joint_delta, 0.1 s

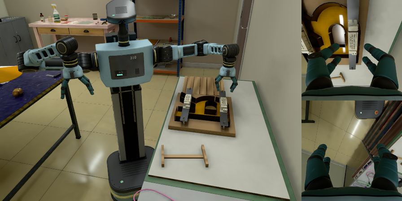R joints 129 73 -96 124 -62 109 146, 337 -269 316, 0 0 -100, 0 100 0, 112, tips 19 -66 131, 19 66 131, -19 66 131, -19 -66 131. L joints 103 110 -89 111 -89 104 63, 305 526 200, 1 0 -100, 48 88 0, 56, tips 19 36 131, 19 -36 131, -19 -36 131, -19 36 131. Torso joints 692. Base. Camera 1315 -144 794, -84 19 -50, 24 97 -3

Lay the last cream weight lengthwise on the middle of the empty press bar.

R500502500502500500500500r500500500 L467553584607556540561511t500508500i500492500m500492500r500508500 B500500500
